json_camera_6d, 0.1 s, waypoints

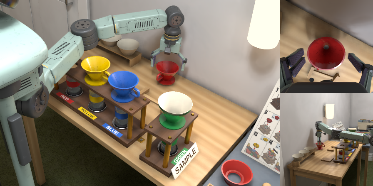R 123 -114 1482, -6 78 62, 97 20 -16, 120. Base. Camera 906, 6 -78 -62
{"arm": {"position": [0.123, -0.114, 1.482], "rotation": [0.255, -0.590, 0.766, 0.965, 0.203, -0.165], "gripper": 0.120}, "base": [0.000, 0.000, 0.000]}

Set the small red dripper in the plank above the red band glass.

{"arm": {"position": [0.123, -0.113, 1.482], "rotation": [0.256, -0.590, 0.766, 0.965, 0.203, -0.166], "gripper": 0.096}, "base": [0.000, 0.000, 0.000]}
